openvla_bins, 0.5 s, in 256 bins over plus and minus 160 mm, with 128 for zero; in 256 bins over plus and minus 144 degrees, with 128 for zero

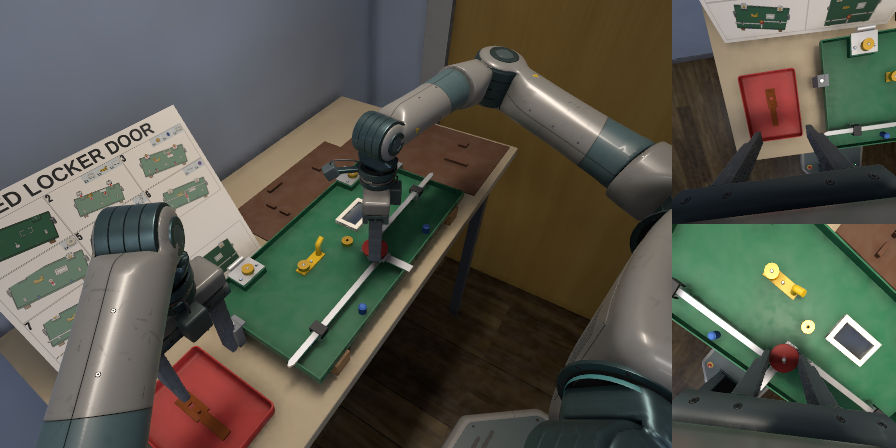R 81 42 889, 4 73 69, 10 -69 72, 51. L -186 203 611, 5 72 69, 58 -58 57, 80. Camera 686, -5 -73 -69

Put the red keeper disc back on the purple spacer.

127 127 128 128 128 128 134 128 128 128 128 128 128 159
